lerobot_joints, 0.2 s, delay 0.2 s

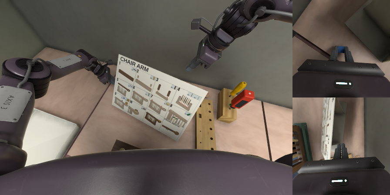R joints 128 58 -118 113 -66 24 80, 478 -194 317, 12 32 -94, 93 -37 0, 2. L joints 79 20 -127 38 -30 43 51, 649 184 26, 7 -46 -88, -99 -15 0, 21. Torso joints 810. Base. Camera 125 -4 685, 51 -2 -86, -4 -100 0
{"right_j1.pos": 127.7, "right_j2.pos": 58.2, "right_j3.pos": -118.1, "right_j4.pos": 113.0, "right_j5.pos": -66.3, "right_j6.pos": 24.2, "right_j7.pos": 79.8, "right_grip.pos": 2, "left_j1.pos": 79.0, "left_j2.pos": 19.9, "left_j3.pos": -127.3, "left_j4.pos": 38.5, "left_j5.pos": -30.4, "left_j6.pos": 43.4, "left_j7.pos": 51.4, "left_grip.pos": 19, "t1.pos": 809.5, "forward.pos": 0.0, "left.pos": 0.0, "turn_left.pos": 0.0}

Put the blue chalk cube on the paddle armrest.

{"right_j1.pos": 127.8, "right_j2.pos": 58.3, "right_j3.pos": -118.1, "right_j4.pos": 113.2, "right_j5.pos": -66.3, "right_j6.pos": 24.2, "right_j7.pos": 79.9, "right_grip.pos": 5, "left_j1.pos": 87.3, "left_j2.pos": 26.8, "left_j3.pos": -127.2, "left_j4.pos": 52.4, "left_j5.pos": -34.8, "left_j6.pos": 41.1, "left_j7.pos": 47.8, "left_grip.pos": 13, "t1.pos": 809.6, "forward.pos": -0.1, "left.pos": 0.0, "turn_left.pos": 0.0}
